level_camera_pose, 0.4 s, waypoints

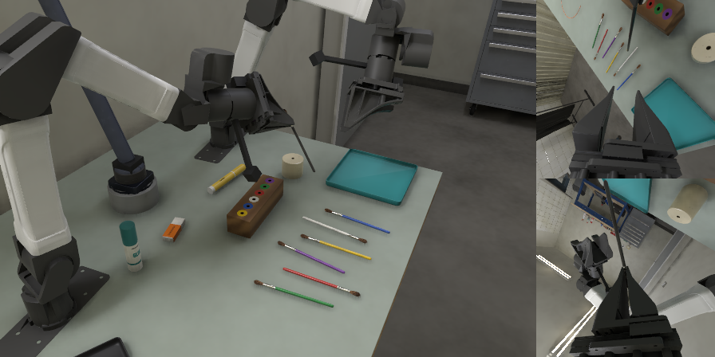R 45 393 799, 74 24 63, -59 67 45, 4. L 161 401 813, -21 76 -62, -2 63 78, 36. Camera 567, 1 55 84, 100 -1 0
R511598450574524563441567545004 L540600453479576438498563578036

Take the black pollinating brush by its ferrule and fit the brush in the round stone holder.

R513596456577522560438548562000 L541599457480573435491565576036
